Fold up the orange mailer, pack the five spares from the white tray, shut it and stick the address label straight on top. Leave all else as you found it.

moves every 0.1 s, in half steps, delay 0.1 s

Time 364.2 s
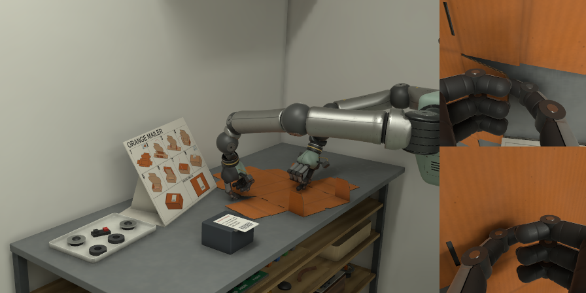C516 R578680745466590474429457444000t500503643i523512609m500511609r477511608e674592768 L517677721518593531423533446000t500501645i523489609m500489608r477489609e557590646

Rt500475510 L518464514497500501500
L525466519
Rt500475509 L532468525501500498500t500499499
Rt500474509 L537472529503500497500
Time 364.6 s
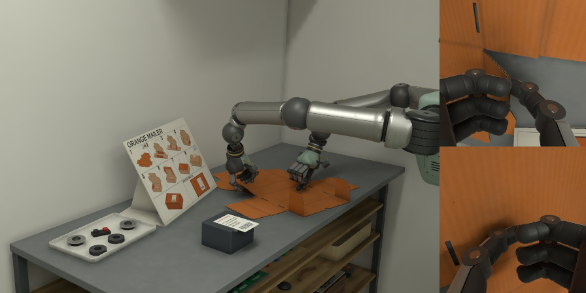C516 R578680745466590474430457444000t500502644i523512609m500511609r477511608e674592768 L521669724516594529422531445000t500501645i523489609m500489608r477489609e557585646

L542478532503500497500t500498499
L547486536503500497500
Rt500473509 L550496541504502493500
L550510541505502491500
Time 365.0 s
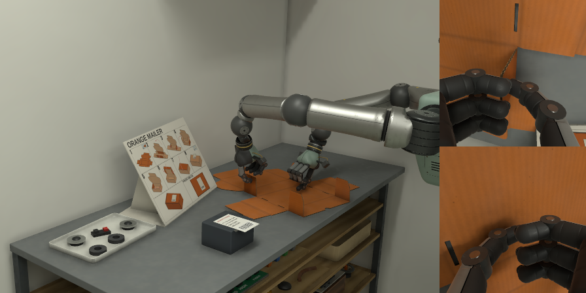C516 R577680745466590474430457444000t500502644i523512609m500511609r477511608e674592768 L530664731518593532423533446000t500501645i523489609m500489608r477489609e557583646

Rt500472509 L548524539507502492500
L543536531507502492500
L532542523507502490500
Rt500472509 L522538517507500492500t500499500
